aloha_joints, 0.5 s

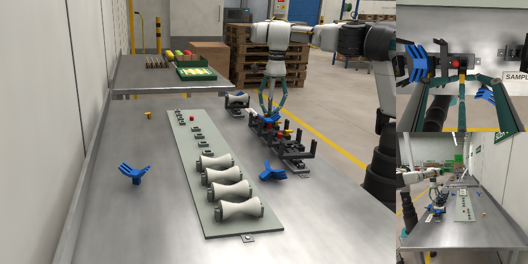R joints 89 93 -80 135 -89 92 4, 304 -332 63, 1 -1 -100, -78 -63 0, 14, tips 0 -14 199, 12 7 199, -10 6 199. Torso joints 291. Base. Camera 1168 483 438, -51 -78 -37, -84 55 2
[1.546, 1.617, -1.400, 2.358, -1.548, 1.611, 0.064, 0.08, 0.000, -0.014, 0.199, 0.012, 0.007, 0.199, -0.010, 0.006, 0.199, 0.291, 0.000, 0.000, 0.000]

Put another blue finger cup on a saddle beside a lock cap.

[1.605, 1.601, -1.317, 2.338, -1.446, 1.717, 0.071, 0.23, 0.000, -0.030, 0.199, 0.025, 0.015, 0.199, -0.025, 0.015, 0.199, 0.291, 0.000, 0.000, 0.000]
